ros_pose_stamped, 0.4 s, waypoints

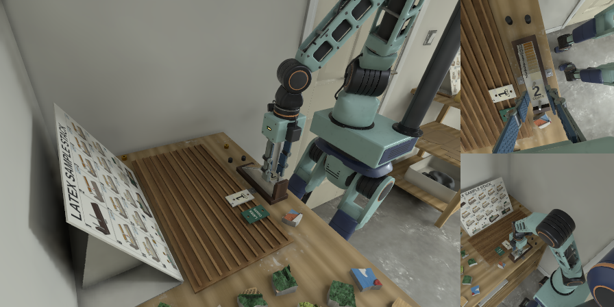R 378 26 82, 0 -1 -100, -100 2 0, 41. Base. Camera 832 460 533, -47 -69 -55, -85 52 7
pose: {position: {x: 0.3780, y: 0.0258, z: 0.0820}, orientation: {x: 0.701, y: -0.713, z: 0.003, w: 0.001}}
gripper: {position: 0.0408}
base: {forward: 0.0000, left: 0.0000, turn_left: 0.000}

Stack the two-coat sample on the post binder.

pose: {position: {x: 0.3782, y: 0.0258, z: 0.0815}, orientation: {x: 0.701, y: -0.713, z: 0.004, w: 0.001}}
gripper: {position: 0.0550}
base: {forward: -0.0001, left: 0.0002, turn_left: 0.000}
